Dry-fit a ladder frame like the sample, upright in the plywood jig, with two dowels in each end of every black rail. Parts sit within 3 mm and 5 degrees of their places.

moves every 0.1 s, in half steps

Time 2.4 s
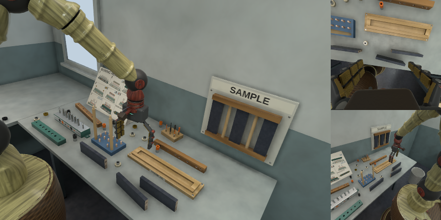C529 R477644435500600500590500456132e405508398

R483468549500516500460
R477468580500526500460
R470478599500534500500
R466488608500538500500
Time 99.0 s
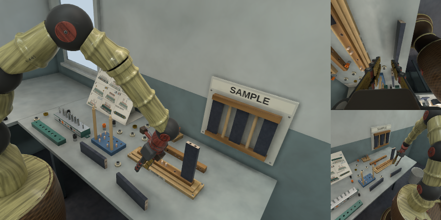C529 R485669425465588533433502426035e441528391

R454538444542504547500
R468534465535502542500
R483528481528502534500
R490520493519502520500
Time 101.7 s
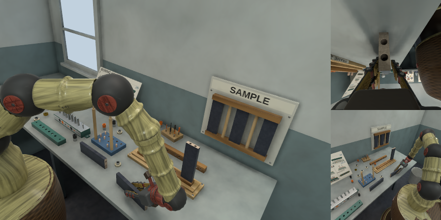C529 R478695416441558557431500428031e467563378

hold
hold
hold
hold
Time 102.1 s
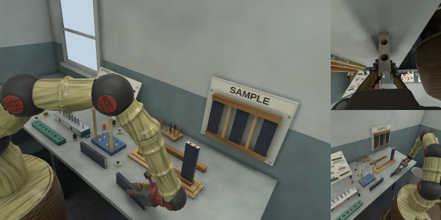C529 R478695416441558557431500428016e467563378

hold
hold
hold
R498474499499500497500
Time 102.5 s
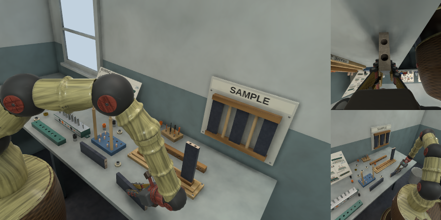C529 R478695416441558557431500428016e467563378

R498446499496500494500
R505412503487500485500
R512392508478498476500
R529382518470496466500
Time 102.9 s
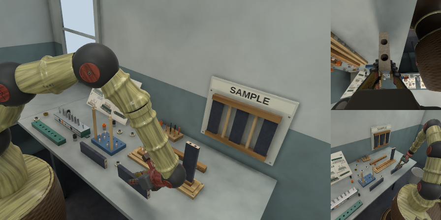C529 R480677418450571549431501428016e456545381

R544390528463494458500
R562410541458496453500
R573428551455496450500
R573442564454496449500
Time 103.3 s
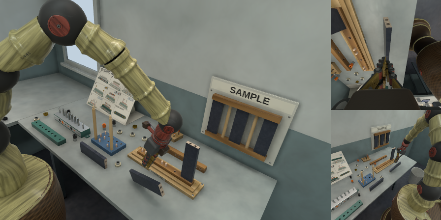C529 R493660427477595523434502425000e436524393

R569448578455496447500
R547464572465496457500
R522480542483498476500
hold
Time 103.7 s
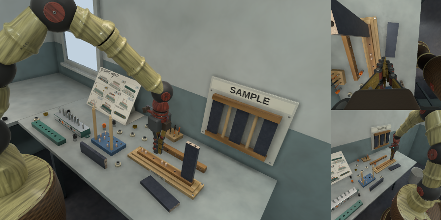C529 R501654439500600503436502423000e426518404

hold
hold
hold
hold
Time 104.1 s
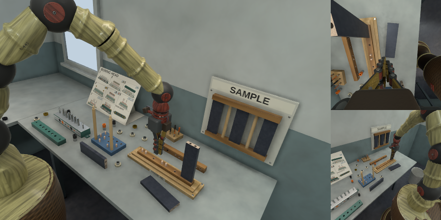C529 R502655438500600503436503423000e426518404

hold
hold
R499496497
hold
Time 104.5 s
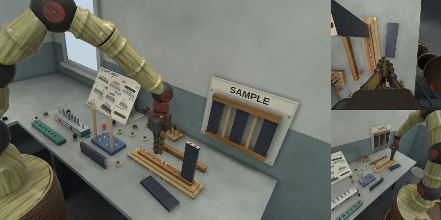C529 R502655438500600503436503423000e426518404

hold
R504488482500502500540
R516488463500502500540
R529514441498504499540
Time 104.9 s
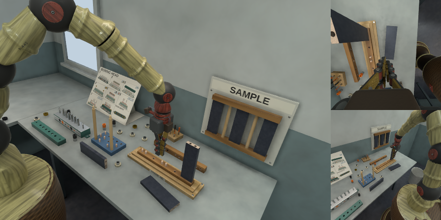C529 R504653433500600503435503424001e426518402

R534552430498506499540
R530584437498508499540
R523596453498506499540
R511602468496506498540
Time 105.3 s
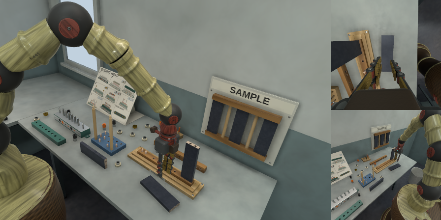C529 R510671421499600502432501427034e437526400

R507600477496508498540
R503586488499508497540
R501570494499506497535
R499544497499504497500
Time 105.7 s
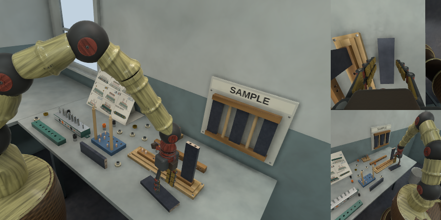C529 R512688419500600501428500431070e446536401

R496526498
R496510498
hold
hold
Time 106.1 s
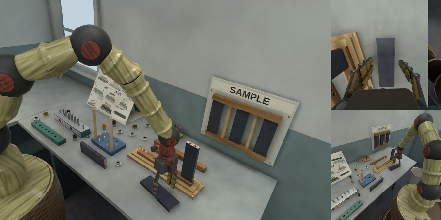C529 R511691419500600500428501431082e448539402

hold
hold
hold
R497496501
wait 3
R498516499500502500500
R496532500
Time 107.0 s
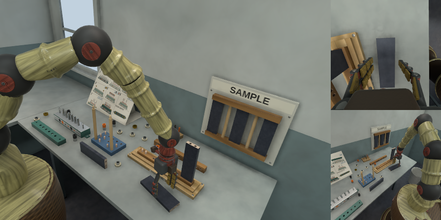C529 R511693419500600500427501432082e449539402

R496538500
R497524501
R496510498
R496502498
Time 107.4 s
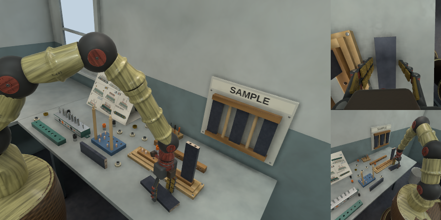C529 R511699419500600500427500432082e451543403

hold
hold
R498496499498502499460
R497496501498502499460
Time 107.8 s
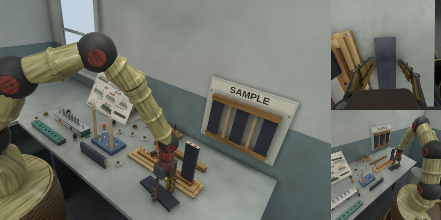C529 R511699419501600500427500432082e451543403

R497496501500500500460
hold
R496496498500500500460
R496496498500500500460
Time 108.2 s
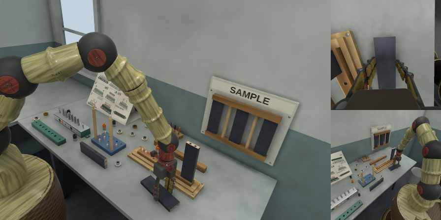C529 R511699419500600500427500432062e451543403

R498496499500500500460
R498496499500500500490
R498496499500500500490
R498496499500500500490
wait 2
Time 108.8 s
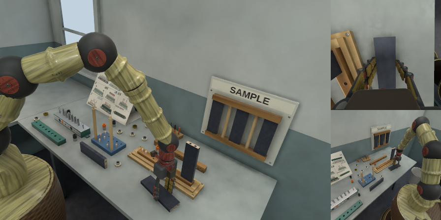C529 R511699419500600500427500432061e452543403

hold
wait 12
R498472499503494495500
R497444501503488488500
R499406502506476474500
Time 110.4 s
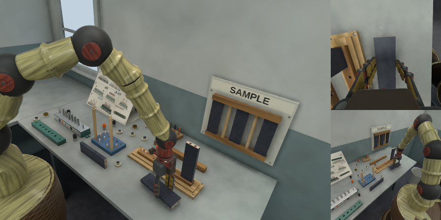C529 R511692420506600501431505428061e448539402

R497384505508466461500
R500368513506464450500
R498374519505470449500
R498410523504478464500
